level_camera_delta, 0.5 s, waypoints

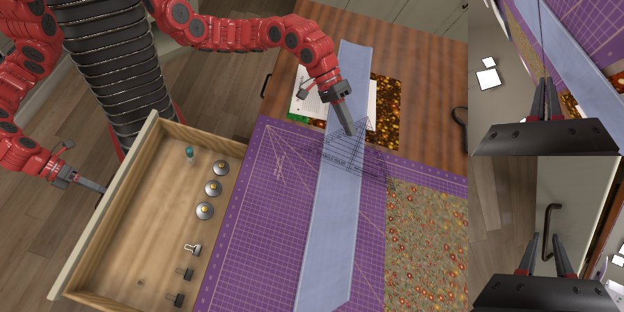R -339 793 236, 73 64 -23, 61 -77 -20, 27. L 363 591 362, 49 48 -72, -13 86 49, 3. Camera 848, 6 90 42, 100 -7 0

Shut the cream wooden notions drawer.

R505506497500501500500 L498558526517503507497
